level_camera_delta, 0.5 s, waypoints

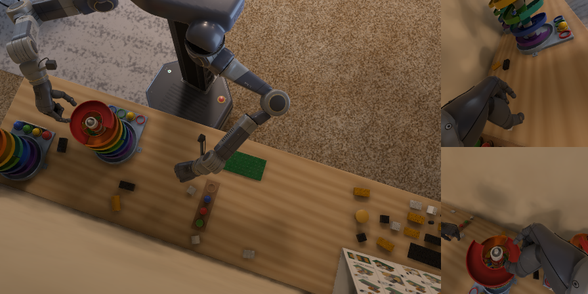R -513 1147 374, 46 88 -10, -24 2 -97, 27, tips 15 18 124, 15 76 126, 6 43 74, -10 40 66, -21 39 59. L -143 1445 219, -1 100 4, 99 0 17, 23, tips 15 -20 125, 14 -73 125, 7 -43 74, -10 -40 66, -22 -40 59. Base. Camera 2250, 0 98 21, 100 0 0

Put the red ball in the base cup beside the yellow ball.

R500500500500500500501t500500500i500499500m500500500r500500500l501500499 L583501325512459504501t500500500i500500500l501500500 B500500500
